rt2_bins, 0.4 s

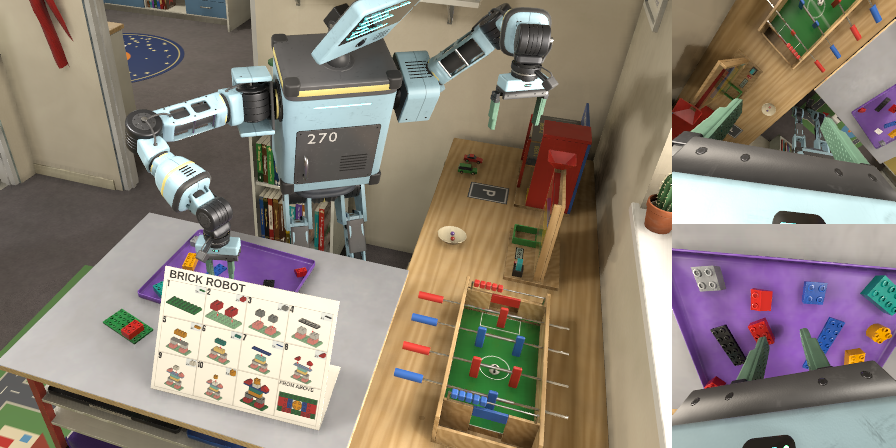R 401 -403 83, -1 0 -100, -31 -95 0, 44. L 473 354 512, 0 0 -100, 0 -100 0, 110. Base. Camera 1686 -426 1175, -78 21 -59, 24 97 3

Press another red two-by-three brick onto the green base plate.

0 130 157 104 128 130 147 152 128 128 128 128 128 128 0 128 128 128
